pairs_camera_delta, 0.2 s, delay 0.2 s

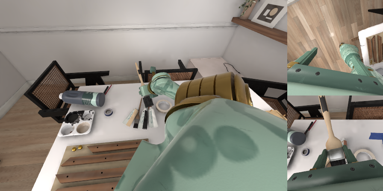R 10 -24 662, -31 11 95, 90 -28 32, 50. L -482 350 -91, 0 70 71, 47 -63 62, 110. Base. Head -62 45. Camera 1363, 0 -70 -71

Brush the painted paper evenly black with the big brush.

R: position x=+97 y=-7 z=-4 rotation rx=-2.3 ry=+3.7 rz=+1.3 grip=-10 | L: position x=+0 y=+0 z=+0 | base forward=+0 left=+0 turn_left=+0.0 | head pan=+0.1 tilt=+0.0
